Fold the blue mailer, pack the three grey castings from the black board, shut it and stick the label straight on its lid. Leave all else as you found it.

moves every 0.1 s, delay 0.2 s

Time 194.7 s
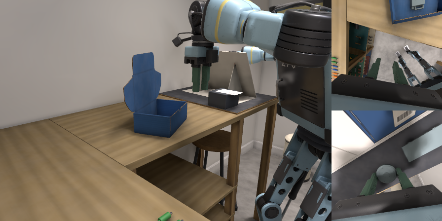C517 R610589650500600500458500591052e670525603 L530544435500600500569500572035e569502370

R500500500
R500488499
R498472497500499502500
R491454492502497511500e516499491
R484442487503496522500e522510483
R478437483503495528500e522515480
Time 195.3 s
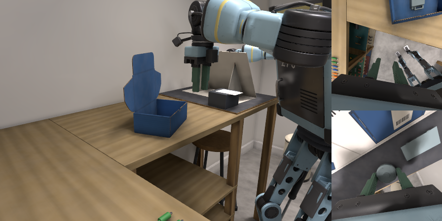C517 R610583649499600500457500590052e672523603 L530544435500600500569500572035e569502370

R475437482502494530500e513517484
R473437483500494525500e502511494
R473438485498494517500e490500507
R473438486497494509500e482486518
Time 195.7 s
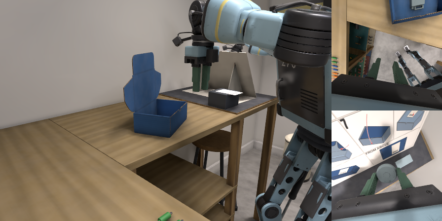C517 R601557643462593503455479587052e680529595 L530544435500600500569500572035e569502370

R474440486497494503500e475478524
R474444479496493500500
R474450469495493499500e478467520
R475458458493493498500e480469516
